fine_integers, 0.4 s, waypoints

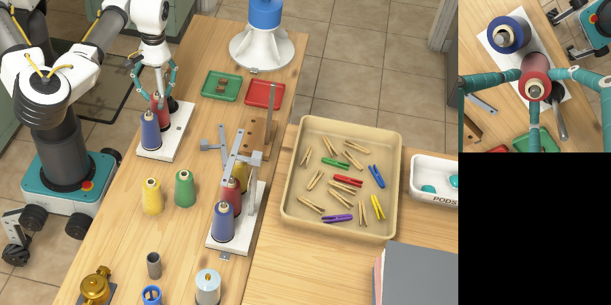R 403 -119 126, 0 0 -100, -46 89 0, 39, tips 0 -26 199, 23 13 199, -22 12 199. Base. Camera 778 -1217 1214, -10 65 -75, 98 19 3
40333,-11899,12578,7363,-30537,-54,3913,0,-2636,19885,2272,1334,19894,-2189,1245,19920,0,0,0

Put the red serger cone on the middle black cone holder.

40319,-11958,11557,7354,-30562,8,2426,0,-1538,19620,857,541,19489,-591,293,19451,1,69,0
